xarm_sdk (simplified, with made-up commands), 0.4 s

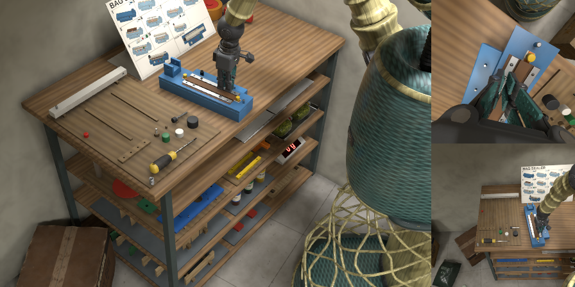R 542 -372 80, 5 -1 -100, 44 90 1, 7. Base. Camera 601 1131 1276, -1 -71 -70, -100 1 0
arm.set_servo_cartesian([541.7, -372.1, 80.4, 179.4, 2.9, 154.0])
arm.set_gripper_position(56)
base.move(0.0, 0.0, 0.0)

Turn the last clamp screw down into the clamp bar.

arm.set_servo_cartesian([535.7, -376.3, 81.0, 179.9, 2.8, 101.7])
arm.set_gripper_position(3)
